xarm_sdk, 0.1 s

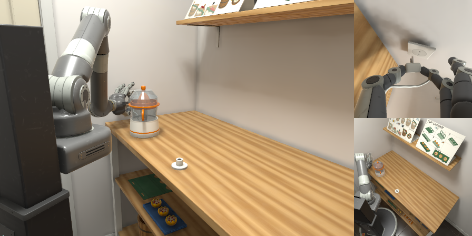R 700 304 123, 98 17 -9, 5 20 98, 34, tips 0 -29 175, 30 95 176, 0 28 178, -30 95 176. Camera -436 -673 434, 83 49 -26, 51 -86 1
arm.set_servo_cartesian([700.2, 304.0, 122.9, 95.1, 10.7, 100.6])
arm.set_gripper_position(187)
arm.move_thumb(0.0, -29.3, 174.9)
arm.move_index(30.3, 94.7, 176.4)
arm.move_middle(0.0, 27.5, 177.6)
arm.move_ring(-30.3, 94.9, 176.4)

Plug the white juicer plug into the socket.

arm.set_servo_cartesian([715.0, 299.7, 127.9, 88.5, 5.3, 98.1])
arm.set_gripper_position(106)
arm.move_thumb(0.0, 1.2, 162.1)
arm.move_index(30.3, 94.6, 176.5)
arm.move_middle(0.0, -20.1, 152.9)
arm.move_ring(-30.3, 94.8, 176.4)
